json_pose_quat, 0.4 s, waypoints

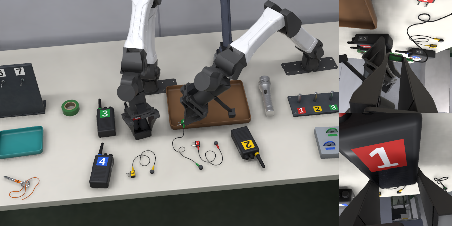R 281 -354 22, 48 9 -87, -18 98 0, 58. L 329 -206 90, -10 -74 -66, 98 -19 6, 22. Camera 1565 -390 1406, -70 7 -72, 15 99 -5
{"right": {"position": [0.281, -0.354, 0.022], "rotation": [0.253, -0.087, 0.963, 0.021], "gripper": 0.058}, "left": {"position": [0.329, -0.206, 0.090], "rotation": [0.283, 0.710, 0.572, -0.297], "gripper": 0.022}}

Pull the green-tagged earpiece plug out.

{"right": {"position": [0.285, -0.355, 0.043], "rotation": [0.255, -0.089, 0.963, 0.021], "gripper": 0.075}, "left": {"position": [0.288, -0.230, 0.115], "rotation": [0.321, 0.690, 0.573, -0.304], "gripper": 0.012}}
